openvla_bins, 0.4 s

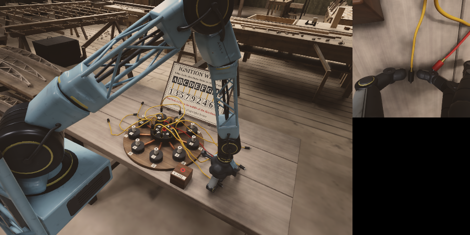R 187 298 928, -2 77 63, 66 -46 59, 23, tips 0 -23 156, 30 124 157, 0 22 160, -30 125 157. Base. Camera 1621, 6 -82 -56

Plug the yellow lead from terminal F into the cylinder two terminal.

128 128 128 128 128 128 22 128 131 128 128 128 128 128 123 128 128 128 128 128 128 128
